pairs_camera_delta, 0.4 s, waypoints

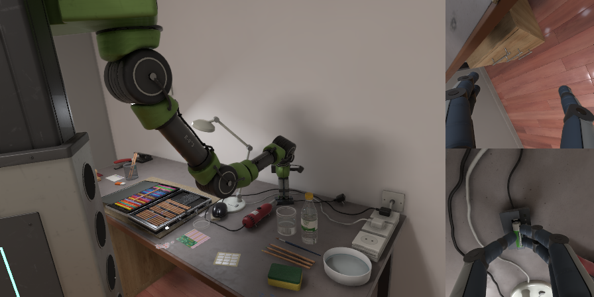R 258 197 1193, 8 97 22, -13 23 -96, 5, tips 0 -13 143, 12 8 145, -12 9 145. L -757 293 1274, -3 72 69, 24 68 -70, 126, tips 0 75 145, 12 -74 147, -12 -74 147. Camera 1252, -9 -96 -28

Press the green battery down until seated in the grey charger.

R: position x=+0 y=+10 z=+1 rotation rx=-0.2 ry=+0.3 rz=-0.9 grip=-5 thumb thumb_x=+0 thumb_y=+21 thumb_z=-10 index index_x=+0 index_y=-18 index_z=-9 middle middle_x=+0 middle_y=-20 middle_z=-10 | L: position x=+0 y=+0 z=+0
